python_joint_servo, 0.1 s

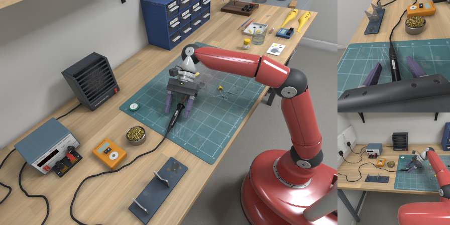R joints -5 21 10 66 47 91 93, 522 276 28, -18 75 -64, 97 23 0, 69. Torso joints 138. Camera 193 639 587, 47 -46 -75, -78 -62 -11
arm.servo_j([-0.094, 0.366, 0.176, 1.154, 0.821, 1.590, 1.624])
arm.gripper.move(0.069)
torso.move(0.138)

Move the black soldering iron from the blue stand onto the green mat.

arm.servo_j([-0.093, 0.330, 0.158, 1.119, 0.821, 1.578, 1.719])
arm.gripper.move(0.071)
